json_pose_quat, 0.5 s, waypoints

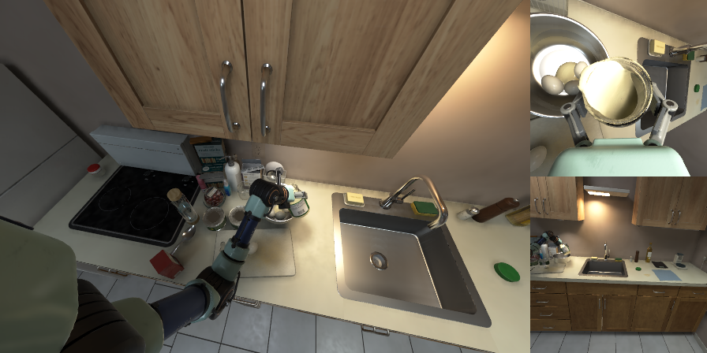R 247 466 193, 47 45 -76, 85 2 53, 83. Base. Camera 188 74 825, -10 60 -79, 99 16 0
{"arm": {"position": [0.247, 0.466, 0.193], "rotation": [0.032, 0.609, 0.714, 0.345], "gripper": 0.083}, "base": [0.000, 0.000, 0.000]}

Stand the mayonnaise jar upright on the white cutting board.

{"arm": {"position": [0.233, 0.458, 0.194], "rotation": [-0.136, 0.653, 0.671, 0.324], "gripper": 0.058}}
